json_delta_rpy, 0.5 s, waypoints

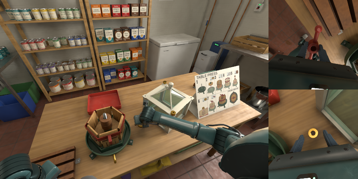R 507 -224 48, 45 -8 -89, -17 -99 1, 66. L 307 216 107, 1 0 -100, 67 -74 1, 35. Base. Head -20 38. Camera 111 -29 649, 74 -27 -61, -34 -94 0

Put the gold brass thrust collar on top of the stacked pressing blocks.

{"right": {"position": {"x": 3.6, "y": 0.6, "z": -7.8}, "rotation": {"roll": 0.0, "pitch": -0.1, "yaw": -0.1}}, "left": {"position": {"x": -0.1, "y": 0.1, "z": 1.2}, "grip": 0.22}, "base": {"forward": 0.0, "left": 0.1, "turn_left": 0.0}}
